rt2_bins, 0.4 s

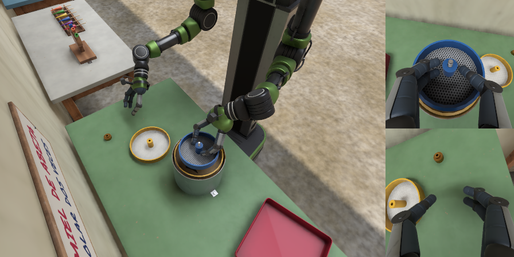R 543 -228 68, 61 0 -79, -26 -94 -21, 52, tips 0 -35 145, 12 34 147, -12 34 147. L 555 185 195, 74 -11 -66, -14 -99 0, 36, tips 0 27 146, 12 -26 147, -12 -26 147. Base. Camera 872 429 840, -45 -39 -81, -66 75 0

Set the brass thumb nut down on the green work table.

0 183 131 129 136 201 94 142 128 128 128 128 128 128 128 128 128 128 128 128 128 128 128 181 128 128 128 128 128 128 128 128 128 128 128 128
